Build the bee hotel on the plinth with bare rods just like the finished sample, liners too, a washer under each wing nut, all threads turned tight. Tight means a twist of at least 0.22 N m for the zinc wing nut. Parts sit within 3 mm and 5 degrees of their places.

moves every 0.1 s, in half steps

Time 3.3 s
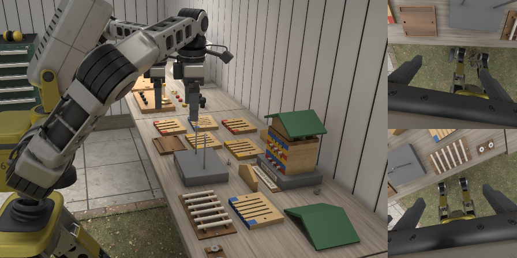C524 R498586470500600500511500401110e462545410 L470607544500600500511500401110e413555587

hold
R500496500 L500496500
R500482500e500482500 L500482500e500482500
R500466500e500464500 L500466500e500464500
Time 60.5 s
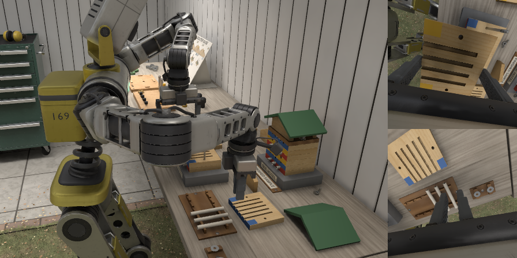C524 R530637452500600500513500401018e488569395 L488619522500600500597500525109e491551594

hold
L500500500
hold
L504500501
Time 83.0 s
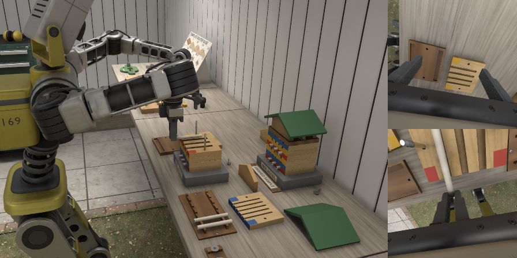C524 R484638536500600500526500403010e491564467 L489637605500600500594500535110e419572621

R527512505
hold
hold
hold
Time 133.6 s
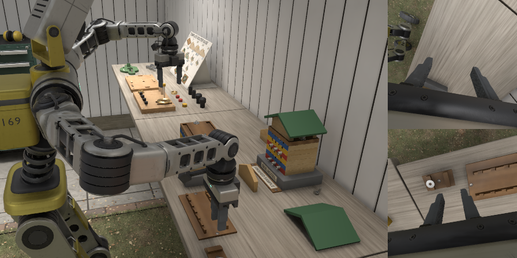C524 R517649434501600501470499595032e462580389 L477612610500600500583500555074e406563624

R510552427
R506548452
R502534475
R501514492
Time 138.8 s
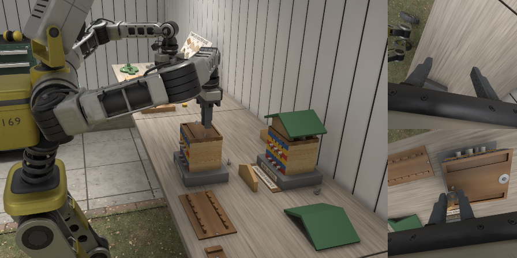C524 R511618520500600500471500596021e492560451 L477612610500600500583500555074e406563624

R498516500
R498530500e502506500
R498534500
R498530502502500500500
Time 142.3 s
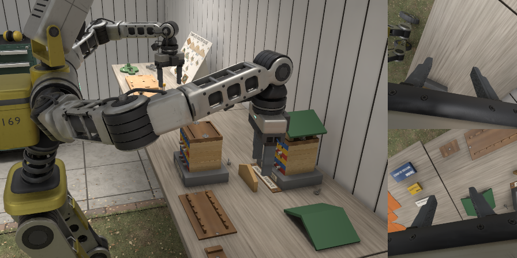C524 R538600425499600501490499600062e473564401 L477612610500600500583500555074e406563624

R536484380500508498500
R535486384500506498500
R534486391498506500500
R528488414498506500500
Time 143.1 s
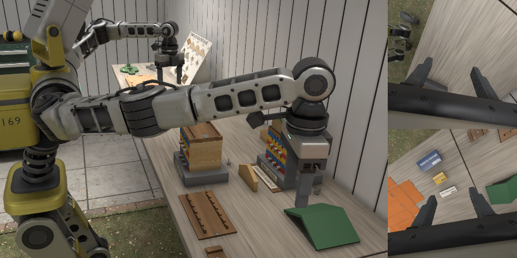C524 R547596395500600501496499600062e479562409 L477612610500600500583500555074e406563624

R502500500
hold
hold
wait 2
R500498502
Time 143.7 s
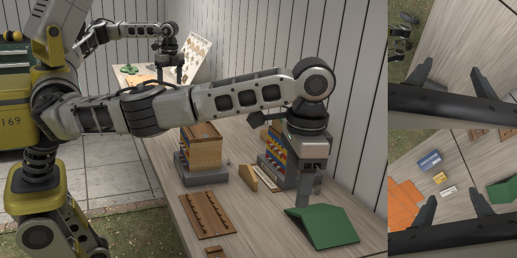C524 R547596395500600500496500600062e479562409 L477612610500600500583500555074e406563624

hold
hold
hold
B503500505
B510500519
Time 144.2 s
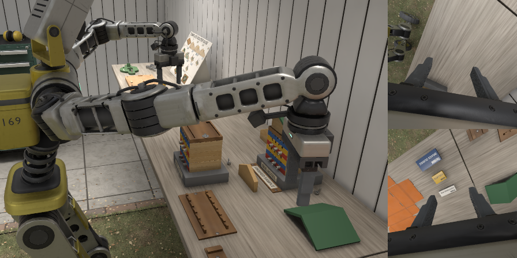C524 R548596396500600501495499600062e480562410 L476612611500600500583500556074e406563624

R503500504 L500502502 B519501537
B525501551
R503502508 L501502504 B528501556
B525501551
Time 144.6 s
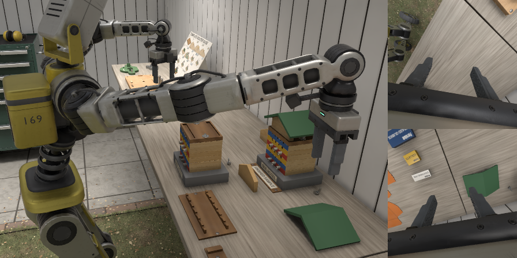C524 R569596422500600500482500598062e500562427 L469612625500600500575500566074e397563629

B518501537
R497498496 B508500518
R497498492 B504500512
L499498496 B508500523
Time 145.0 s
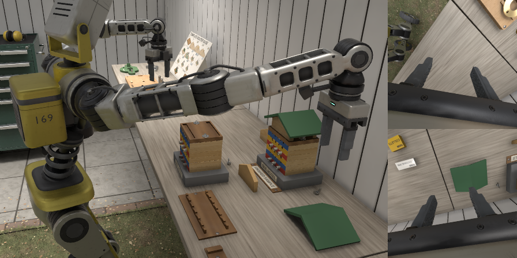C524 R580596438500600501474499597062e510562437 L463612632500600500569500572074e392563631

R500500502 B515501542
R504500511 B520501556
L499502504 B523501562
B523501561
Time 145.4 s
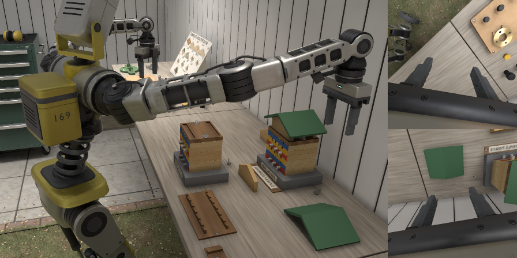C524 R596596474500600501459499591062e526562458 L449612646500600500556500583074e380563632

B520501554
B514501540
L500500498 B507500521
R499500494
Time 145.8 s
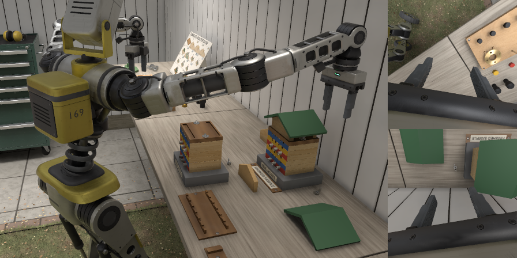C524 R602596497500600500450500586062e536562478 L439612653500600500548500588074e370563632

R501500492 L503498495
hold
hold
hold
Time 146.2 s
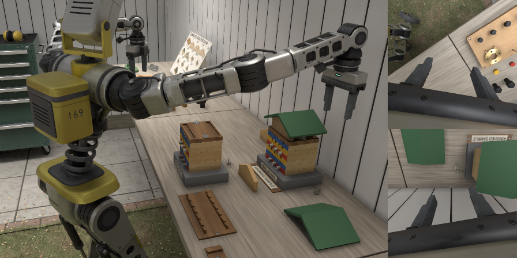C524 R602596495500600500450500587062e535562476 L439612652500600500548500588074e370563632

hold
R500504500
R500524498500506500500
R501552494500514500500
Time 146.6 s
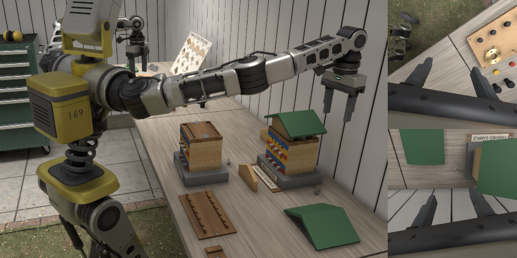C524 R602600495500600500453500588062e536563475 L439612652500600500548500588074e370563632

R502586489500520500500
R502612489500526500500
R502624487500528500500
R502626487500528500500
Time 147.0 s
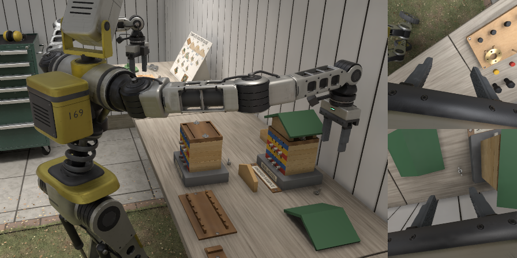C524 R603623493500600500470500595062e536572467 L439612652500600500548500588074e370563632

R500626490500524500500
R501624492500518500500
R501612504502492500500
R499598518502466500500
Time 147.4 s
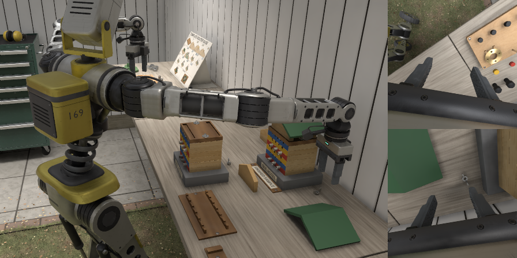C524 R603649492500600500473500596062e536582466 L439612652500600500548500588074e370563632

R496576525500454500500
R498554521500456498500
R500528512500474498500
hold
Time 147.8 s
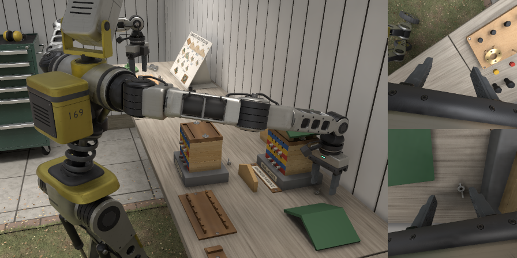C524 R602659496500600500450500587062e537587470 L439612652500600500548500588074e370563632

hold
hold
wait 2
R498498498
hold
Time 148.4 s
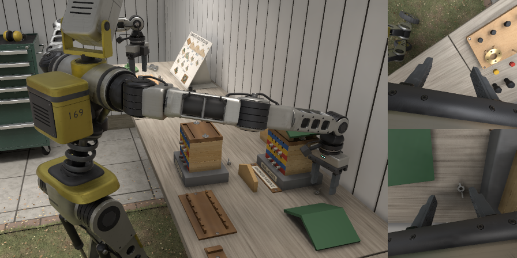C524 R602658496500600500450500587062e537586469 L439612652500600500548500588074e370563632

hold
hold
R502518500500498500500
R502536500500496502500
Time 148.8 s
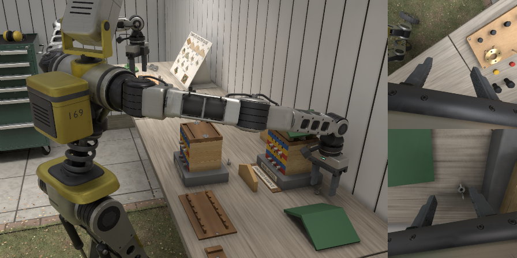C524 R602661496500600500449500586062e537587470 L439612652500600500548500588074e370563632

R502540500
R500532500
R500518500
R500506500500500498460
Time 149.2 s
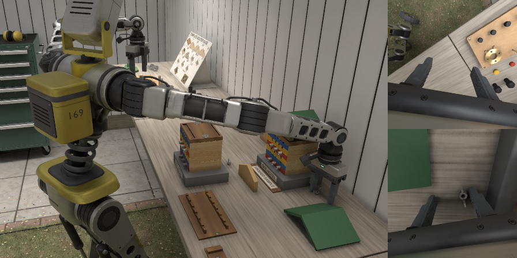C524 R602667496499600500449500586062e537591473 L439612652500600500548500588074e370563632

R500500500502500498460
R500500500500500500460
hold
hold
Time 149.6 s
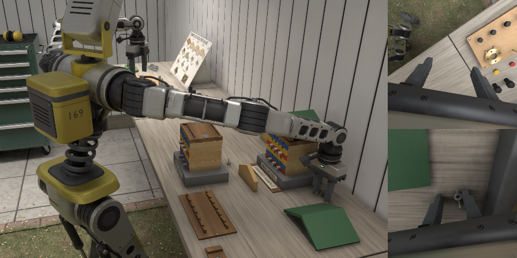C524 R602667496500600500448500586023e537591473 L439612652500600500548500588074e370563632

R500500498500500500474
hold
hold
R500496500
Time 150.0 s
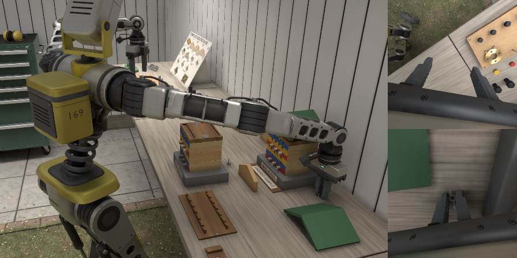C524 R602667496500600500448500586014e537590472 L439612652500600500548500588074e370563632

R501474496500500500495
R502448489
R502414489e498454474
R500390490
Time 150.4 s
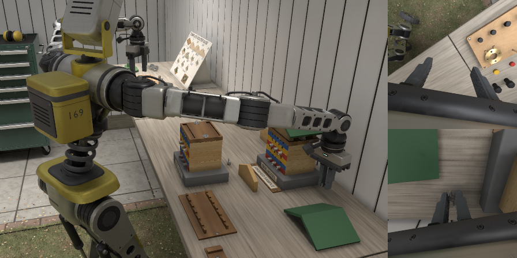C524 R603653494500600500448500586014e537585469 L439612652500600500548500588074e370563632

R499376496
R496374501500498500500
R487374506500490500500
R474378513500480500500
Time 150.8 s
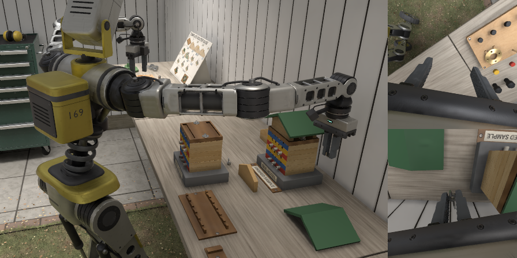C524 R601626495501600501444500583014e535575464 L439612652500600500548500588074e370563632

R453390524500464502500
R433404536500448502500
R413432546498432500500
R397458552500420500500
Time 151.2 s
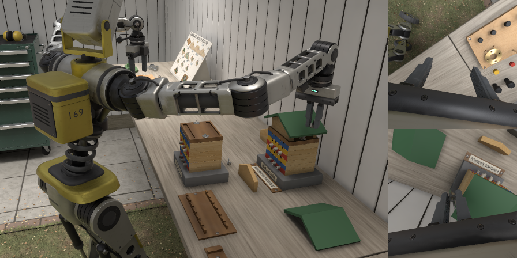C524 R585608502501600500415501553014e533571458 L439612652500600500548500588074e370563632

R390484558500414502500
R387502560500412502500
R385514561500410502500e494502487
R385520561500410502500e497498496
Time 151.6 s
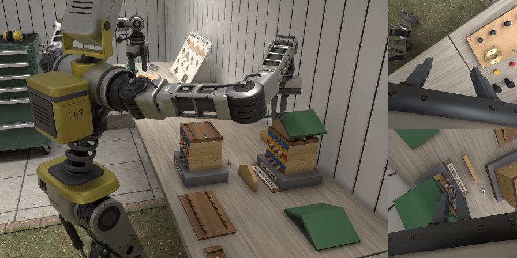C524 R565607513501600500400501499014e530572452 L439612652500600500548500588074e370563632

R385522563500412502500e503498508
R385522563500412502500e507492517
R385522563501410504500
R383520561501410504500
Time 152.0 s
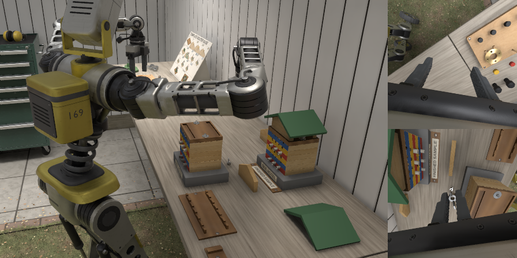C524 R538612527501600500426501433014e532571456 L439612652500600500548500588074e370563632

R383522561500410502500
R385522561500412502500
R385520561500414502500
R392520557500418502500e513476587
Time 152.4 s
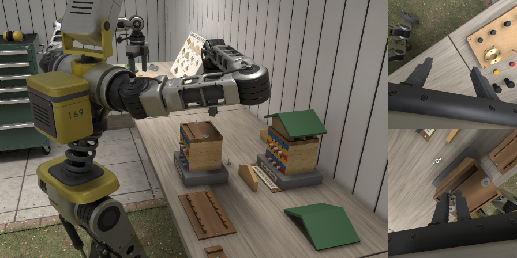C524 R514615540502600501481501402014e536567469 L439612652500600500548500588074e370563632

R413516546501434504500e507478574
R438512531499454504500
R466508516500476502500
R489504506500492502500
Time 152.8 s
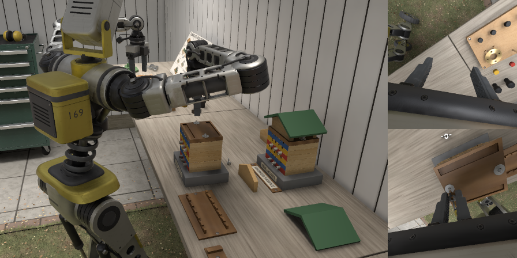C524 R503618545501600501510501400014e537564481 L439612652500600500548500588074e370563632

hold
R500500500
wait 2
R500500502
hold
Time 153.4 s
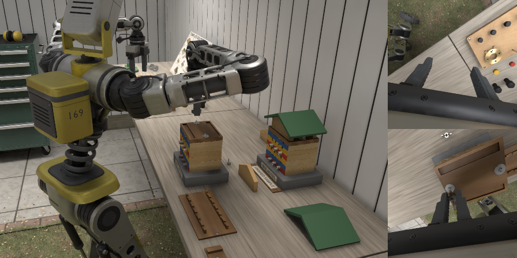C524 R503617546500600500510500400014e537564481 L439612652500600500548500588074e370563632

hold
hold
R501514504
R502526510
R501528508
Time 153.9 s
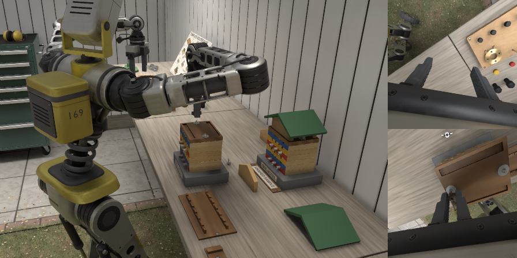C524 R503620547500600500510500400014e537565483 L439612652500600500548500588074e370563632

R501522504
R498520500
R500516500500504498500
R500510500500522498500
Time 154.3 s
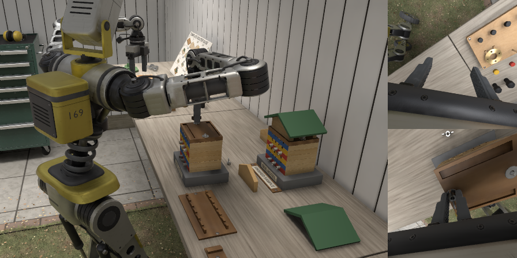C524 R503625547500600500508500400014e537567484 L439612652500600500548500588074e370563632

R500504500502546500500
R500504502502576502500
R500504502500600502500e496490503
R500502502500612500500
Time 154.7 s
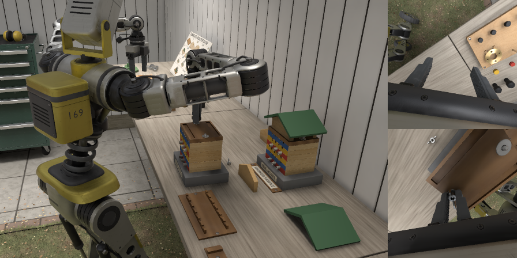C524 R503625547500600500459500409014e537566483 L439612652500600500548500588074e370563632

R500502502500614500500
R500502502502612500500e496488501
R501502504502612500500
R501502504502612500500
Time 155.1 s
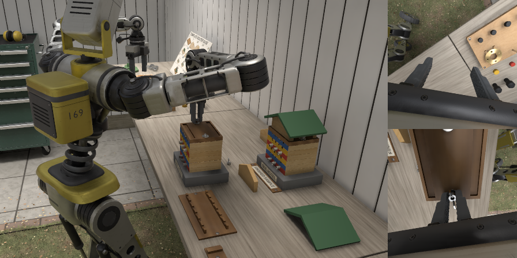C524 R503625547500600500405500468014e537563483 L439612652500600500548500588074e370563632

R501502504502610500500
R503502504502590500500e496490501
R503502504502566500500
R503502504500536500500
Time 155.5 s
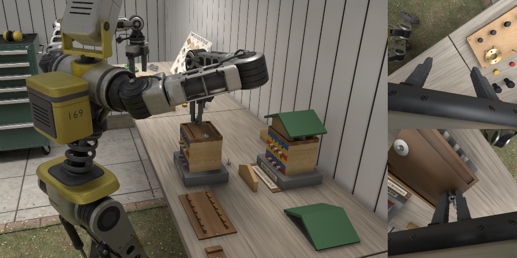C524 R503625547500600500405500532014e536562483 L439612652500600500548500588074e370563632

R503502504500514500500
hold
hold
R503502504502500500522
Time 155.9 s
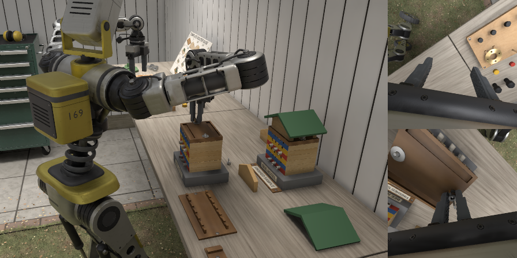C524 R503625547500600500407500537014e536562483 L439612652500600500548500588074e370563632

hold
hold
hold
R495498497500498500500
